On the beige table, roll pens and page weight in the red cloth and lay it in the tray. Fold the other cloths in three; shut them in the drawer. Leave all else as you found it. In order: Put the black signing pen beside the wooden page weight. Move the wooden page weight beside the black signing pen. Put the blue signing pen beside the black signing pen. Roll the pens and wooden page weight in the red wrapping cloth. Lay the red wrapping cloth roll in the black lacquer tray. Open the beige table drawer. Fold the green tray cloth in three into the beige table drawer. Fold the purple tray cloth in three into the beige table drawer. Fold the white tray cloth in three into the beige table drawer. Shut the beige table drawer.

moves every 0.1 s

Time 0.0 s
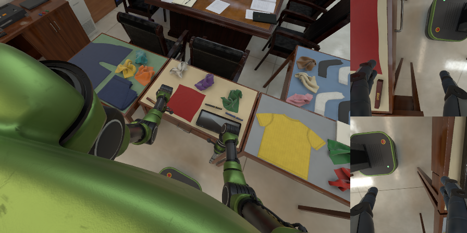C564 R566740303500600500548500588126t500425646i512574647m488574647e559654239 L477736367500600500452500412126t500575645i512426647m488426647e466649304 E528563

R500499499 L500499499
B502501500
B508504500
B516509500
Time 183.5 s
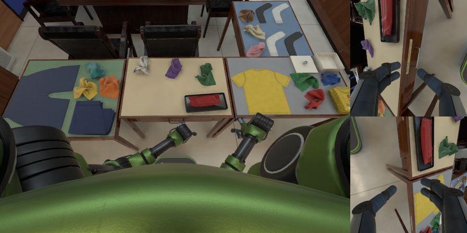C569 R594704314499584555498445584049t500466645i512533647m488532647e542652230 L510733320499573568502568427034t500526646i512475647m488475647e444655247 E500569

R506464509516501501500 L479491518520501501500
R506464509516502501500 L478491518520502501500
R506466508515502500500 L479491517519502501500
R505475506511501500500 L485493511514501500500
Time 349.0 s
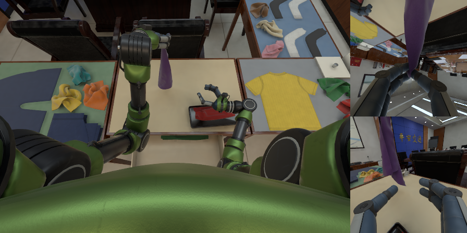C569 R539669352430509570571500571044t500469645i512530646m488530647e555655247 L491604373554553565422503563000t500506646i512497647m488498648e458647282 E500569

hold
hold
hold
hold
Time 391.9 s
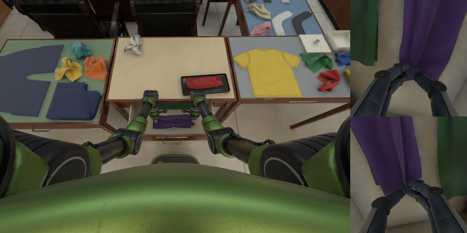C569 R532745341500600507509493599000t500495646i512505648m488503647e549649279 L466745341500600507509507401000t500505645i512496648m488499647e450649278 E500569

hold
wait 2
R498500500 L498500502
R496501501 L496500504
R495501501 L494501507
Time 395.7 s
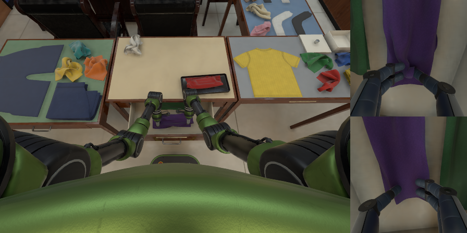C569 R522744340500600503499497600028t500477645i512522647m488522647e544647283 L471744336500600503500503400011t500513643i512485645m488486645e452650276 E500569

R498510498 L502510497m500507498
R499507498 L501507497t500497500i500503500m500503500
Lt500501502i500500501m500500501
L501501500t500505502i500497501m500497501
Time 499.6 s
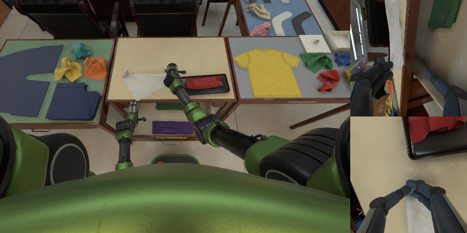C569 R496704405500590543500543410000t500496643i512504644m488508646e534642290 L435715350500535594500594465064t500541645i512460646m488460647e449651223 E500569

hold
hold
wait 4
R500500498 L502500507
L503502515
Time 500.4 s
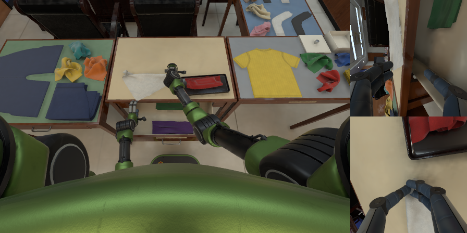C569 R496704405500590543500543410000t500496643i512504644m488508646e534642290 L435715351500535594500594465064t500541645i512460646m488460647e449652223 E500569

R500501497 L504502521
L504503523
R500501497 L504504523
R500500497 L503506522
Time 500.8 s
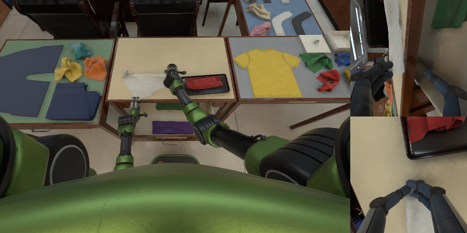C569 R496704404500590543500543410000t500496643i512504644m488508646e534642289 L436717358500535594500594465064t500541645i512460646m488460647e447653230 E500569

R500500497 L503509520
R500500497 L503513516
R500500497 L502511510
R500500497 L501508505
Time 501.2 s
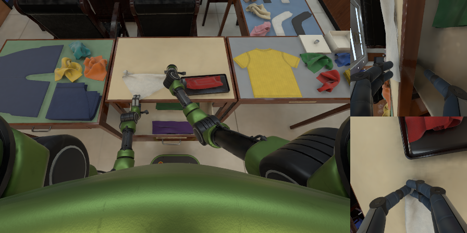C569 R495705403500590543500543410000t500496643i512504644m488508646e534642288 L437721364500535594500594465064t500541645i512460646m488460647e446654236 E500569

R500500497 L501505501
R500501496 L501504499
R500501495 L500502497
R501500494 L500501494
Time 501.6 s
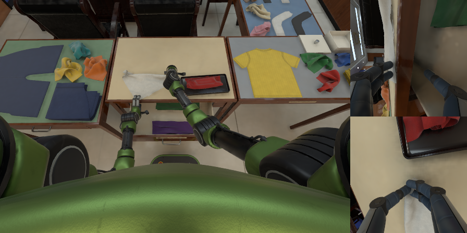C569 R495705402500590543500543410000t500496643i512504644m488508646e534643288 L437722363500535594500594465064t500541645i512460646m488460647e446654237 E500569

R501500493 L500500492
R501499492 L501499491
R501500491 L501499491
R500499492 L501499491
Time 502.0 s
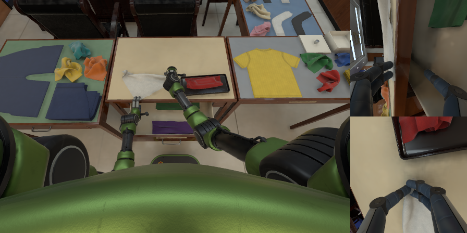C569 R495705400500590543500543410000t500496643i512504644m488508646e535644286 L437722361500535594500594465064t500541645i512460646m488460647e446654235 E500569

R500500492 L500499491
R500500492 L500499491
R501500491 L500499491
R501499492 L500499491
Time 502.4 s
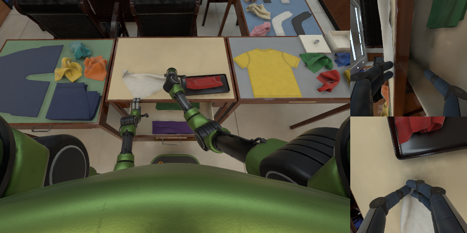C569 R495706398500590543500543410000t500496643i512504644m488508646e536645283 L437722358500535594500594465064t500541645i512460646m488460647e447654233 E500569

R501500492 L501499491
R500500492 L501499491
hold
hold
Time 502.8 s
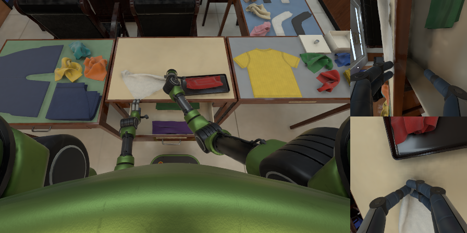C569 R495706396500590543500543410000t500496643i512504644m488508646e536646282 L437722356500535594500594465064t500541645i512460646m488460647e447653231 E500569

R501499498
hold
R501499499
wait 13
L500495502
L500491505
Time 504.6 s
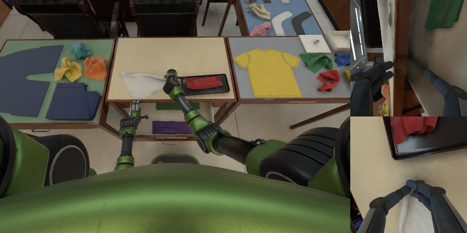C569 R495706396500590543500543410000t500496643i512504644m488508646e536646281 L437722356500535594500594465064t500541645i512460646m488460647e447653230 E500569

L500491511
L500494515
L501498516
L501500515
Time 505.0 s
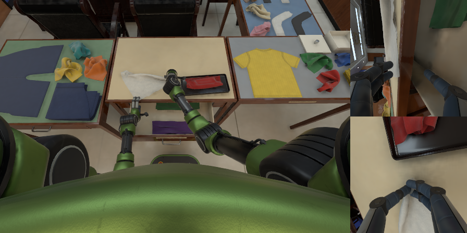C569 R495706396500590543500543410000t500496643i512504644m488508646e536646281 L437720360500535594500594465064t500541645i512460646m488460647e447654234 E500569

L501502512
L500503508
L500504505
L500505502
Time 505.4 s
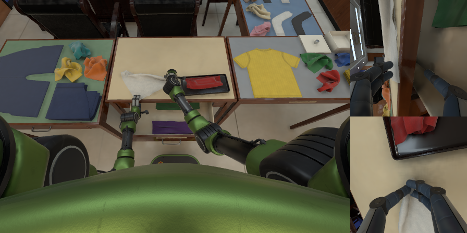C569 R495706396500590543500543410000t500496643i512504644m488508646e536646281 L437721364500535594500594465064t500541645i512460646m488460647e446654237 E500569

L500506501
L500505500
hold
L501502499
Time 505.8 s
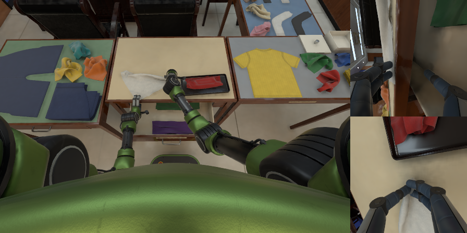C569 R495706396500590543500543410000t500496643i512504644m488508646e536646281 L437723364500535594500594465065t500541645i512459646m488459647e446654238 E500569

hold
Lm500502500
L500500500500500500500i500502500m500503500
hold
Li500503500m500504500
hold
L501500499m500505500
L501500497
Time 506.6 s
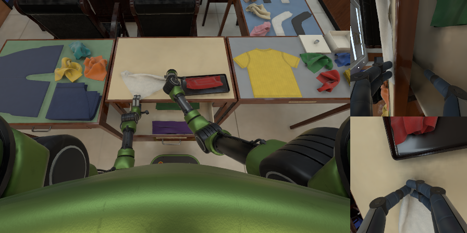C569 R495706396500590543500543410000t500496643i512504644m488508646e536646281 L437723364500534594500594466065t500541645i512459646m488459647e446654239 E500569

L501500495i500503500
L501501493m500505500
L500501492i500504501
L500500491
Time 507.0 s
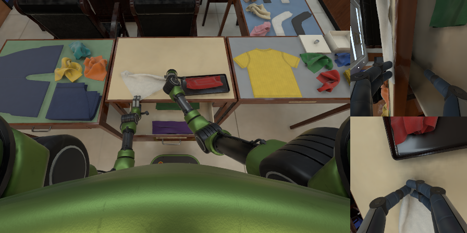C569 R495706396500590543500543410000t500496643i512504644m488508646e536646281 L437723363500534594500594466065t500541645i512459647m488459647e446654237 E500569

L500500491i500504500m500506499
L501501490
L501501491
L501501491m500505500
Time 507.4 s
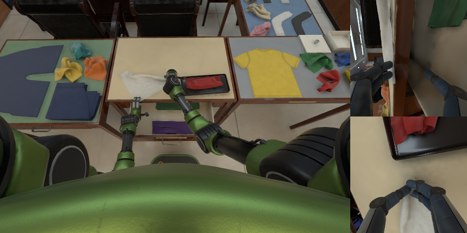C569 R495706396500590543500543410000t500496643i512504644m488508646e536646281 L437723360500534594500594466064t500541645i512460647m488459646e446654235 E500569

L500501491m500506500
L500501491
L500501490i500504499
L501501490
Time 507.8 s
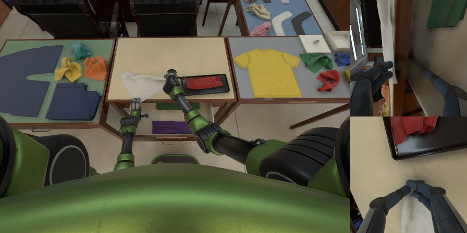C569 R495706396500590543500543410000t500496643i512504644m488508646e536646281 L437723358500534594500594466064t500541645i512460647m488460647e447654233 E500569

L501501490
hold
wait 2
Lm500506500
hold
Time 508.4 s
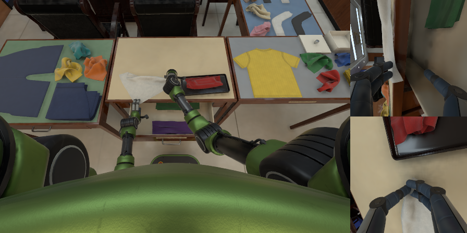C569 R495706396500590543500543410000t500496643i512504644m488508646e536646281 L437723356500534594500594466064t500541645i512460646m488460647e447653231 E500569

Li500503500
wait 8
Lm500507499
hold
hold
hold
hold
Lm500506499
Li500502500
hold
hold
hold
hold
hold
Lm500506500
hold
hold
hold
hold
hold
L499498500t500499500m500504500
L498495502t500495500i500504500m500505500
L498493503t500490499i500508499m500508499
